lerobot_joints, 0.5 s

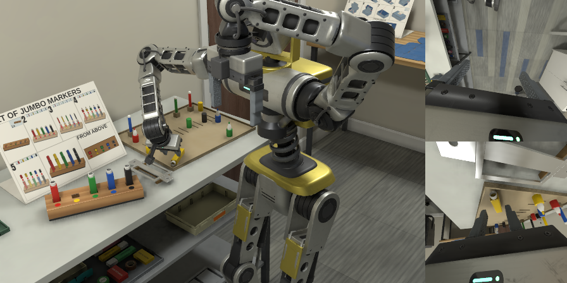R joints 71 78 -112 129 -106 100 21, 158 -380 64, -52 -38 -77, 59 -81 0, 39. L joints -23 142 51 81 136 -108 33, 389 259 516, 0 0 -100, 0 100 0, 110. Torso joints 467. Base. Camera 971 969 935, -52 -71 -47, -79 61 -4
{"right_j1.pos": 70.9, "right_j2.pos": 77.6, "right_j3.pos": -112.0, "right_j4.pos": 128.8, "right_j5.pos": -106.3, "right_j6.pos": 99.6, "right_j7.pos": 21.4, "right_grip.pos": 36, "left_j1.pos": -22.5, "left_j2.pos": 142.1, "left_j3.pos": 51.2, "left_j4.pos": 81.1, "left_j5.pos": 136.5, "left_j6.pos": -108.2, "left_j7.pos": 32.7, "left_grip.pos": 100, "t1.pos": 466.7, "forward.pos": 0.0, "left.pos": 0.0, "turn_left.pos": 0.0}

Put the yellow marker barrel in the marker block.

{"right_j1.pos": 65.1, "right_j2.pos": 79.3, "right_j3.pos": -115.5, "right_j4.pos": 126.1, "right_j5.pos": -113.5, "right_j6.pos": 92.3, "right_j7.pos": 20.0, "right_grip.pos": 36, "left_j1.pos": -22.5, "left_j2.pos": 142.1, "left_j3.pos": 51.2, "left_j4.pos": 81.1, "left_j5.pos": 136.4, "left_j6.pos": -108.2, "left_j7.pos": 32.7, "left_grip.pos": 100, "t1.pos": 466.7, "forward.pos": 0.0, "left.pos": 0.0, "turn_left.pos": 0.0}
